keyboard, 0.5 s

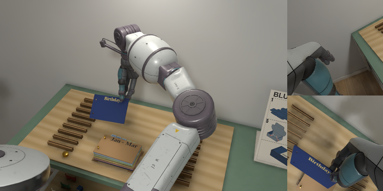R -77 765 995, -19 74 -65, 35 67 66, 0, tips 22 48 153, 33 68 154, 9 65 154. L -709 742 991, 0 100 0, -21 0 -98, 119, tips 21 13 152, 30 -130 154, 6 -130 154. Base. Camera 985, 0 61 80, 100 -1 0

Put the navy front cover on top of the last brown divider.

R> d27 f27 s62 k20 e2 j6
